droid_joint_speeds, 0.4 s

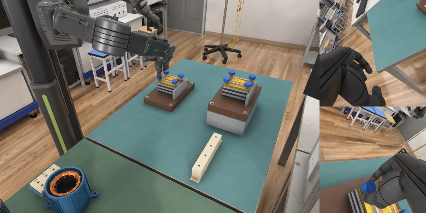R joints 90 52 -115 108 114 -38 -53, 436 -133 110, -1 0 -100, 0 100 0, 11, tips 13 24 105, 13 56 105, 5 38 59, -8 34 53, -17 33 48. L joints 102 82 -115 125 65 -44 30, 453 289 181, 0 0 -100, -93 38 0, 16, tips 14 -20 90, 14 -59 92, 5 -36 62, -8 -34 55, -18 -33 50. Torso joints 740. Base. Camera 354 -1074 617, 7 81 -58, 99 -11 -3

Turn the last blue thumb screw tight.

[0.00, 0.00, 0.00, 0.00, 0.00, 0.00, 0.00, 0.81, -0.024, -0.007, 0.001, 0.023, 0.005, 0.000, 0.000, 0.000, 0.000, 0.000, 0.000, 0.000, 0.000, 0.000, 0.000, 0.00, 0.00, 0.00, 0.00, 0.00, 0.00, 0.00, 0.81, 0.000, 0.000, 0.000, 0.000, 0.000, 0.000, 0.000, 0.000, 0.000, 0.000, 0.000, 0.000, 0.000, 0.000, 0.000, 0.000, 0.000, 0.000, 0.000]
